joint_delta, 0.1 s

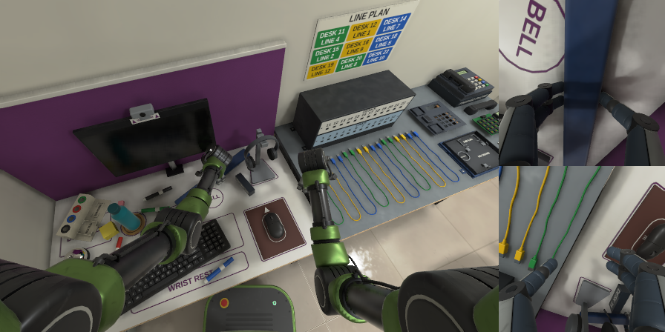R joints -4 5 98 -26 -72 -139, 551 -236 885, 0 -1 -100, -81 59 -1, 72, tips 0 -45 145, 12 44 147, -12 44 147. L joints -12 26 48 -40 -56 -106, 641 161 767, 0 0 -100, 72 69 0, 46, tips 0 32 144, 12 -31 146, -12 -31 146. Torso joints 697. Base. Head 0 57. Camera 104 0 1689, 54 0 -84, 0 -100 0

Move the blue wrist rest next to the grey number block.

R500500500500500500501t500499500i500500500m500500500 L499499502499498501486t500495499i500506499m500505499 B500500500 E500500
